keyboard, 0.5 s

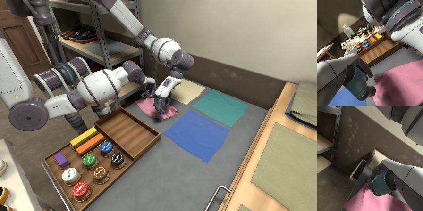R -77 572 784, -1 100 0, 67 0 75, 0, tips 23 66 148, 30 81 153, 6 65 152. L 18 526 616, 1 100 -2, 65 0 76, 30, tips 21 -33 153, 30 -83 154, 6 -83 154. Base. Camera 606, -1 64 77, 100 2 0

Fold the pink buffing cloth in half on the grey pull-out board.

L> a18 f10 s12 q1
